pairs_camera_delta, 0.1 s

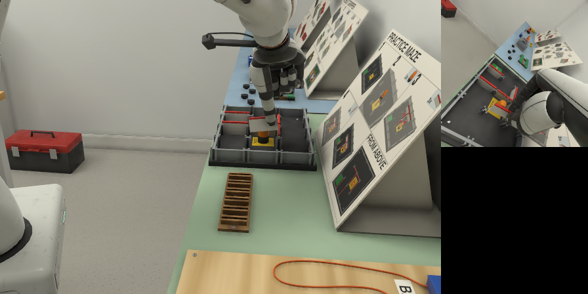R 112 -71 1005, 13 89 44, 15 -46 88, 0, tips 22 57 176, 24 78 178, 9 64 89, -14 61 79, -31 59 72. Camera 442, 1 -91 -41

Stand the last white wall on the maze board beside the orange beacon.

position x=+0 y=+7 z=+2 rotation rx=+1.7 ry=+1.5 rz=-0.8 thumb thumb_x=+2 thumb_y=+17 thumb_z=-7 index index_x=+2 index_y=-16 index_z=-6 middle middle_x=+0 middle_y=+0 middle_z=+0 ring ring_x=+0 ring_y=+0 ring_z=+0 little little_x=+1 little_y=-1 little_z=+1
